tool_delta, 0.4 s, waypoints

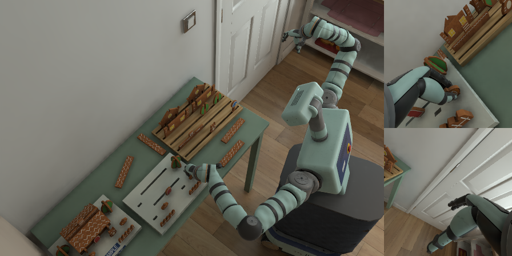R 421 1353 1360, 0 100 0, -59 0 80, 81, tips 13 -10 103, 18 89 104, 3 90 105. L -59 1602 807, -3 100 4, 78 5 -63, 4, tips 13 -31 105, 18 -48 106, 4 -48 105. Base. Camera 1647, -3 83 55, 100 4 0

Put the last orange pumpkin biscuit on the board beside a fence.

R500500500 L500500500500500500508t500504500i500496500m500497500 B500500500
